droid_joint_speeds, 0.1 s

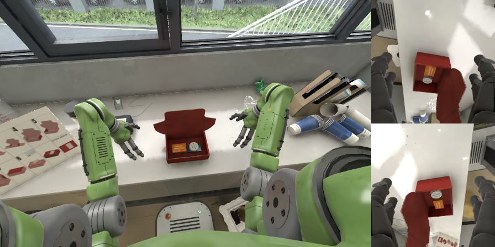R joints 27 -31 92 51 129 157 -78, 427 -301 211, 5 27 -96, -98 18 0, 126, tips 18 -74 147, 18 74 146, -18 73 147, -18 -73 146. L joints 9 -38 89 64 135 151 -55, 431 181 210, 4 -27 -96, 99 16 0, 126, tips 18 73 147, 18 -73 147, -18 -74 146, -18 74 147. Torso joints 779. Base. Head -7 56. Camera 103 -9 814, 55 -7 -83, -13 -99 0

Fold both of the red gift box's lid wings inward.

[-0.01, 0.14, -0.13, -0.03, 0.07, -0.03, 0.05, 0.00, 0.000, 0.052, 0.001, 0.000, -0.042, 0.002, 0.000, -0.040, 0.002, 0.000, 0.045, 0.002, 0.02, 0.14, -0.07, -0.11, 0.06, -0.02, -0.03, 0.00, 0.000, -0.036, 0.001, 0.000, 0.039, 0.001, 0.000, 0.035, 0.000, 0.000, -0.030, 0.000, -0.001, 0.000, 0.000, 0.00, 0.00, 0.00]
